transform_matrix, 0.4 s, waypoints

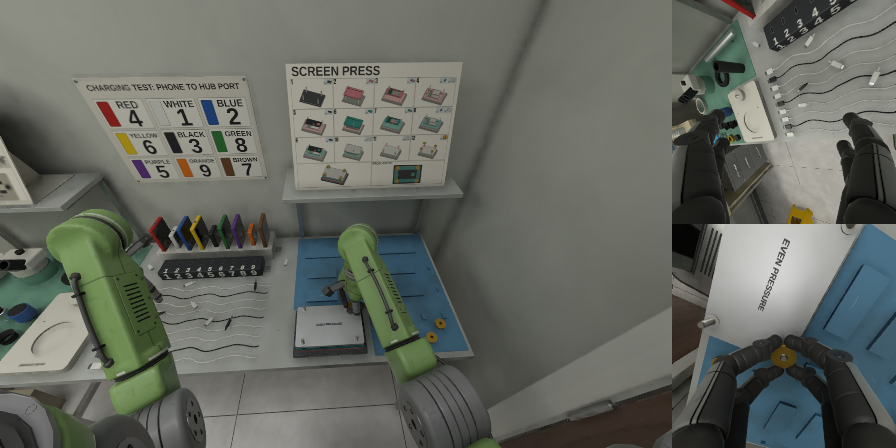R 485 -32 71, 0 0 -100, 85 52 -1, 1, tips 19 -9 146, 18 8 146, -18 9 146, -18 -8 145. L 418 505 223, 19 47 -86, -26 -82 -50, 126, tips 18 74 147, 18 -74 146, -18 -74 146, -18 74 147. Base. Camera 117 5 716, 74 3 -68, 4 -100 0
right matrix: -0.525 0.851 -0.004 0.485 0.851 0.525 -0.003 -0.032 0.000 -0.005 -1.000 0.071; gripper: 0.001; thumb: 0.019 -0.009 0.146; index: 0.018 0.008 0.146; middle: -0.018 0.009 0.146; ring: -0.018 -0.008 0.145
left matrix: 0.947 -0.258 0.193 0.418 -0.320 -0.824 0.467 0.505 0.039 -0.504 -0.863 0.223; gripper: 0.126; thumb: 0.018 0.074 0.147; index: 0.018 -0.074 0.146; middle: -0.018 -0.074 0.146; ring: -0.018 0.074 0.147
base: 0.000 0.000 0.000

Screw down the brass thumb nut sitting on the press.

right matrix: 0.366 0.931 0.002 0.485 0.931 -0.366 -0.002 -0.032 -0.001 0.003 -1.000 0.071; thumb: 0.018 -0.010 0.146; index: 0.018 0.007 0.146; middle: -0.018 0.008 0.146; ring: -0.018 -0.008 0.147
left matrix: 0.947 -0.257 0.194 0.417 -0.320 -0.824 0.468 0.505 0.040 -0.505 -0.862 0.223; middle: -0.018 -0.074 0.147
